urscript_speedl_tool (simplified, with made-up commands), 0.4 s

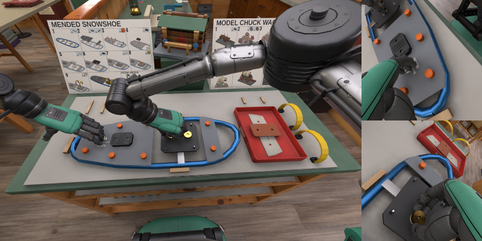R -27 400 267, 1 100 0, 98 -1 18, 18, tips 13 29 124, 25 61 125, 6 62 125, -10 43 56, -22 42 51. L -341 403 238, -23 97 -1, -97 -23 -6, 96, tips 15 29 114, 21 -122 114, 4 -123 115, -13 -123 111, -29 -119 90. Base. Head -3 43. Camera 1279, 1 78 63, 100 -1 0

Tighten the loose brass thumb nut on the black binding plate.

right: speedl(in_tool([-0.002, 0.000, 0.001, 0.00, 0.00, -0.33]), a=5)
right: rq_move(194)
right: set_thumb([-0.006, -0.035, 0.008])
right: set_index([0.003, 0.021, 0.005])
right: set_middle([0.000, 0.017, 0.005])
right: set_ring([0.000, 0.000, 0.000])
right: set_little([0.000, 0.000, 0.000])
left: speedl(in_tool([0.000, 0.000, 0.000, 0.00, 0.00, 0.00]), a=5)
left: rq_move(0)
left: set_thumb([0.000, 0.000, 0.000])
left: set_index([0.000, 0.000, 0.000])
left: set_middle([0.000, 0.000, 0.000])
left: set_ring([0.000, 0.000, 0.000])
left: set_little([0.000, 0.000, 0.000])
set_base([0.000, 0.000, 0.000])
set_head([0.00, 0.00])
